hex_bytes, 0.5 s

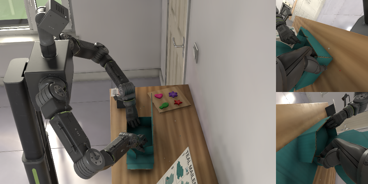R -1 1358 1317, 46 89 0, 1 -1 100, 0, tips 13 32 103, 14 40 105, 6 38 53, -9 35 48, -18 35 43. L -52 1376 1531, 26 95 19, 3 -21 98, 6, tips 13 -34 105, 18 -52 105, 4 -53 104, -10 -50 101, -23 -50 92. Base. Camera 1397, -1 60 80, 100 2 0

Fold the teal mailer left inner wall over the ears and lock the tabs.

7F67FD81880C7DB802FFF7EF7F5813800800800800800800800800800800800800800800800800800800FFF8286DE7387F88987B68008557DF7FB8207F5800800800800800800
